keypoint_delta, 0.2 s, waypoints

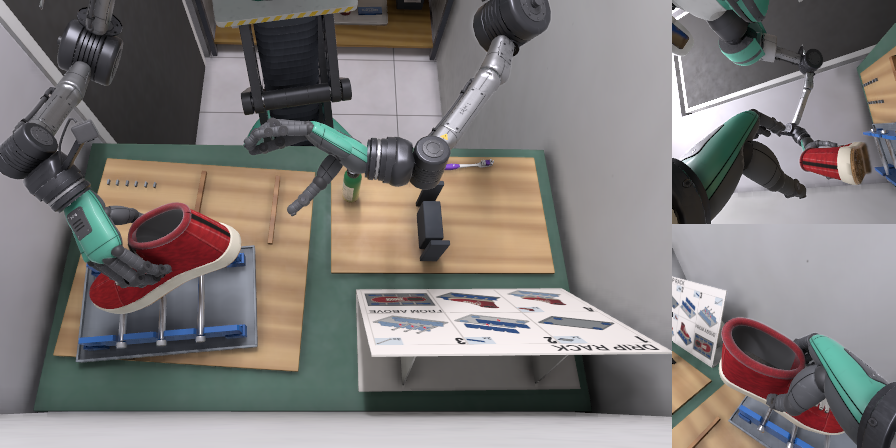R -255 687 220, 59 81 1, 22 -14 -97, 56, tips 16 11 125, 20 82 125, 4 82 126, -13 84 122, -27 85 109. L -73 603 308, -84 24 -49, 54 29 -79, 92, tips 15 8 124, 21 -97 127, 4 -102 125, -12 -102 122, -28 -101 104. Base. Camera 911, 2 93 36, 100 -3 0

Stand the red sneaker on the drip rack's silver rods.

R512504490473515481462524509t502537491i501479497m500488498r500496499l500500500 L478481506524534501504537498t500500500i500496498m500500500r500500500l500500501 B500500500
